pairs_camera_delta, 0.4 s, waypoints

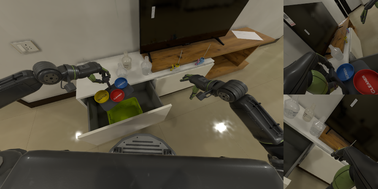R 263 -35 559, -8 35 93, -31 -90 31, 96, tips 15 -12 123, 21 106 124, 4 106 126, -13 107 122, -28 104 102. L -198 -83 515, 27 31 91, -66 75 -6, 12, tips 15 -28 124, 21 -70 126, 5 -39 122, -13 -50 122, -27 -53 110. Base. Camera 976, 0 -57 -82

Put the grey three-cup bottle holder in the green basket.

R: position x=+0 y=+0 z=+0 thumb thumb_x=+0 thumb_y=+0 thumb_z=+0 index index_x=+0 index_y=-1 index_z=+0 middle middle_x=+0 middle_y=+0 middle_z=+0 ring ring_x=+0 ring_y=-1 ring_z=+0 little little_x=+0 little_y=+0 little_z=+0 | L: position x=+38 y=+36 z=+90 rotation rx=+0.6 ry=+12.4 rz=+17.6 grip=-12 thumb thumb_x=+5 thumb_y=-28 thumb_z=-10 index index_x=-1 index_y=+26 index_z=-9 middle middle_x=+0 middle_y=+0 middle_z=+0 ring ring_x=+0 ring_y=-1 ring_z=+0 little little_x=+0 little_y=-1 little_z=+0
